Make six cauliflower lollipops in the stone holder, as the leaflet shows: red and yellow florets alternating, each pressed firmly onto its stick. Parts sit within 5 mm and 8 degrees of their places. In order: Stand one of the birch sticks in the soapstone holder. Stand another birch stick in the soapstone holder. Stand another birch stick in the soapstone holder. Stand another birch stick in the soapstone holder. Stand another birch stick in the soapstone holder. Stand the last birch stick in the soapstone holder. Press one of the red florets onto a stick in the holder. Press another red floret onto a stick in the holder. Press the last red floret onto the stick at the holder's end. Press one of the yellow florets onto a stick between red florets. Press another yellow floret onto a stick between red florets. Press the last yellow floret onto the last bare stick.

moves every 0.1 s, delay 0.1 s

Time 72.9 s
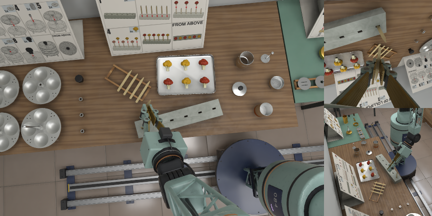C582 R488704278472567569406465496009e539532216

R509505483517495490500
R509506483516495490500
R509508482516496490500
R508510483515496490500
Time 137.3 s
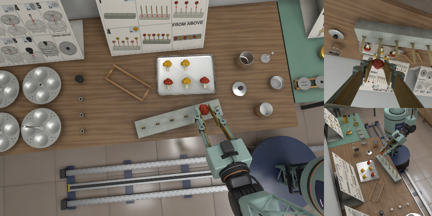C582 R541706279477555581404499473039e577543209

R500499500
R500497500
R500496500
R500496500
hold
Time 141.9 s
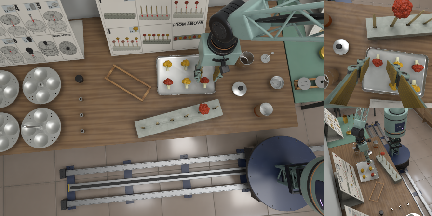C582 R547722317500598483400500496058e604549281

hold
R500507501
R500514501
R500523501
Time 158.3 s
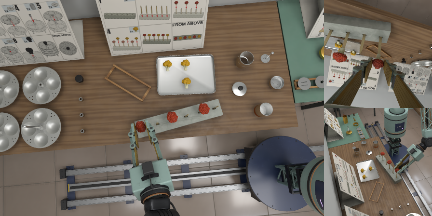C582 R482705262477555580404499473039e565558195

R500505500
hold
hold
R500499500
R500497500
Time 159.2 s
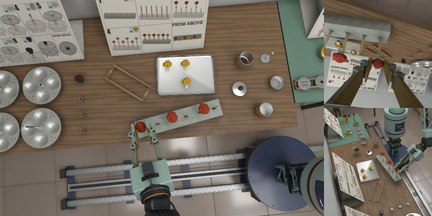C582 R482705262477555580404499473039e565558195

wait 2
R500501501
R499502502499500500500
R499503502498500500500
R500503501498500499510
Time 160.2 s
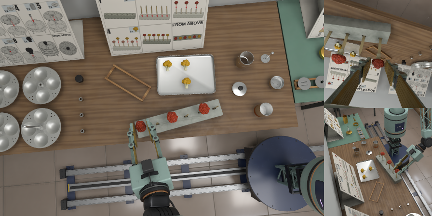C582 R481706263477557579404499473048e565558196

hold
R501494497
R502487494499499501500
R505474497498498503500
R507467504495497505510
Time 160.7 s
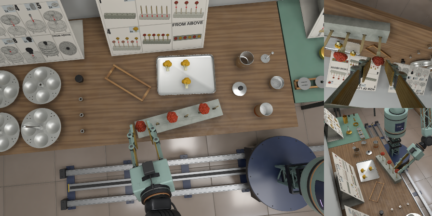C582 R482702261475557578404497472048e566556196

R509472517490496507500
R510483528486496508500
R511493533483496508500
R511497531482495508500
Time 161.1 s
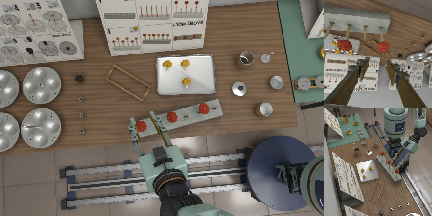C582 R486692270465565568407483468058e579541204

R510499531481496507500
R510502532481497506500
R510504533480497505500
R511505534480498505500
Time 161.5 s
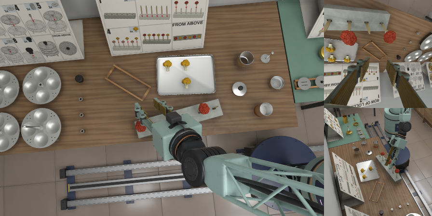C582 R490692283455575548411465471058e591532222

R510506534480498503500
R510507534480498501500
R510508536480498500500
R510509538480498498500
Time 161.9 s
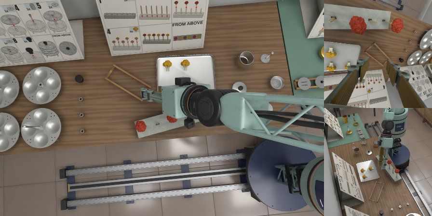C582 R494695297452584525413455481058e599531241

R510511539481497495500
R511515541482497492500
R510516540483497490500
R511518539486497488500
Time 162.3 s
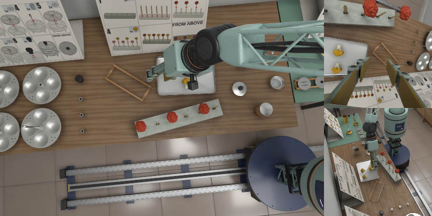C582 R499700313460592500409460489058e602538262

R510521537490497485500
R509523534493498483500
R508524530496499483500
R508525526498499484500
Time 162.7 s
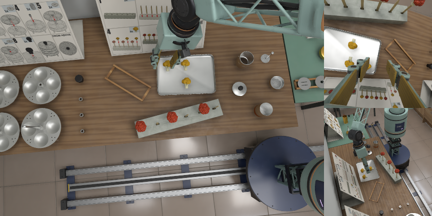C582 R503709329482597484402481490058e595557279

R506526520500500486500
R503528515501500490500
R501522508501500494500
R500514503
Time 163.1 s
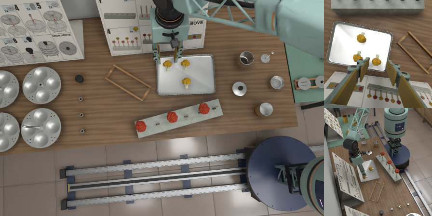C582 R506719337500598482401498490058e586576287

R499507500
R499502500501500500500
hold
hold
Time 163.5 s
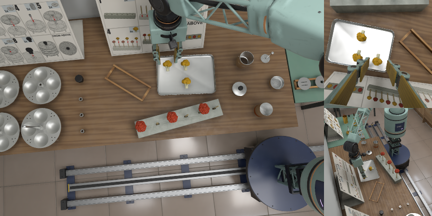C582 R506722337502598482400500490058e584580288

R501507500500501500500
R502514500500503500500
R501523500
R501525500500502501500
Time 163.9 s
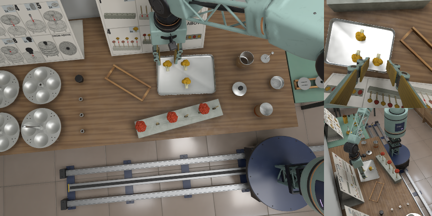C582 R506726337501598482400500493058e584581288

R500522500
R500513500
R500505499
hold
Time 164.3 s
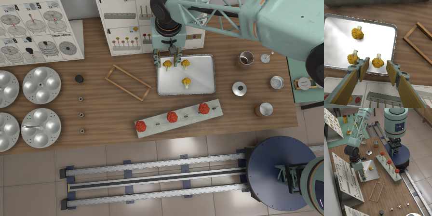C582 R506734337501598482400500494058e583586290

hold
R500500500500500500476
hold
hold
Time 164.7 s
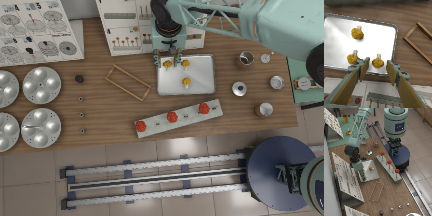C582 R507734337501598482400499494053e583585290

hold
hold
hold
hold
R500500500500500500496
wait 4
R500493500501500500500
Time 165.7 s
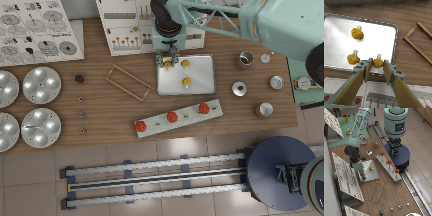C582 R507734337501598482400499494038e583586290

R500485500501500501500
R499471497502501505500
R498463493502501510500
R499460487503501514500
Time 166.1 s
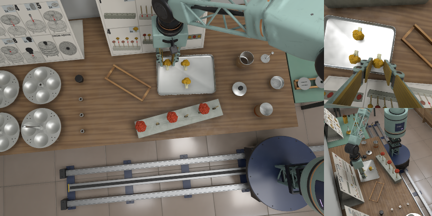C582 R506728337497599484400496495038e585579288

R498465484504502517500
R497469479506503517500
R496470475508504516500
R495472470511503514500
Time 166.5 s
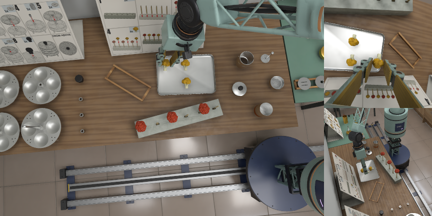C582 R505712330474596492404474496038e597555279

R496475467514503511500
R496479466515502508500
R495482465516502505500
R495485465517502503500
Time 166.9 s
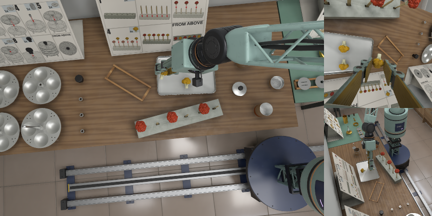C582 R503702316456589512410457493038e603537262

R496488464519501501500
R498493465520501499500
R497495466519501497500
R499498466519501494500
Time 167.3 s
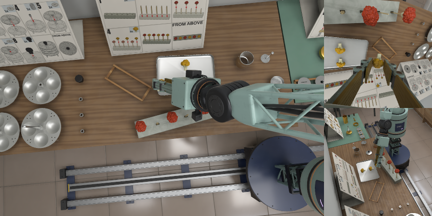C582 R501695302453581536412456483038e601530242

R496497468519501494500
R495498468519502494500
R494499469519503493500
R493501469519503492500
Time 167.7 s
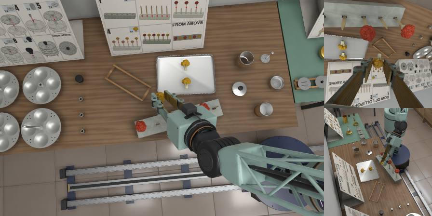C582 R501693288460572557409470473038e593531224

R494502471518503492500
R493504471517503492500
R494507472516504492500
R493512473513503493500
